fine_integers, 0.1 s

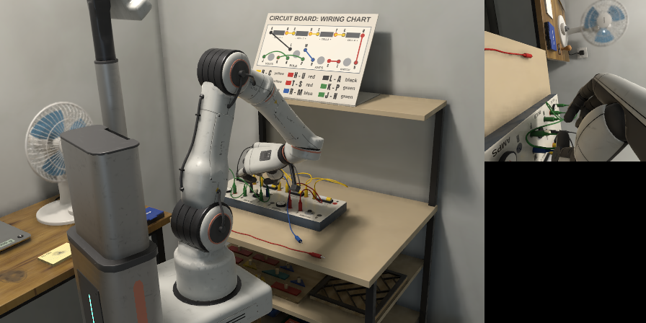R 482 297 863, 44 55 -71, -68 72 15, 8, tips 24 46 155, 25 88 157, 9 61 105, -14 57 94, -30 56 85. Camera -537 -967 1519, 56 75 -34, 79 -61 -5
48235,29740,86290,-8253,22798,5276,790,2438,4552,15494,2478,8797,15691,904,6147,10489,-1410,5748,9355,-2995,5565,8514

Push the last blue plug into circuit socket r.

46223,27862,89439,-8875,23030,5016,769,2430,4564,15493,2418,8784,15707,894,6136,10568,-1417,5754,9377,-2984,5540,8486
